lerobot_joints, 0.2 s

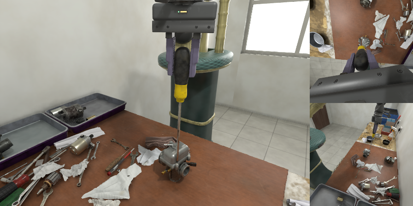R joints -30 48 1 58 -2 75 11, 597 313 344, 0 -2 -100, 35 -94 2, 33. Torso joints 724. Camera 923 502 437, -71 -57 -41, -62 79 -3
{"j1.pos": -30.4, "j2.pos": 47.9, "j3.pos": 0.7, "j4.pos": 57.9, "j5.pos": -1.9, "j6.pos": 74.6, "j7.pos": 11.1, "grip.pos": 30, "t1.pos": 723.7}

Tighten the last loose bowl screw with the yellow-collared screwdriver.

{"j1.pos": -31.7, "j2.pos": 48.4, "j3.pos": -3.2, "j4.pos": 57.1, "j5.pos": 1.4, "j6.pos": 75.4, "j7.pos": 27.4, "grip.pos": 21, "t1.pos": 723.6}
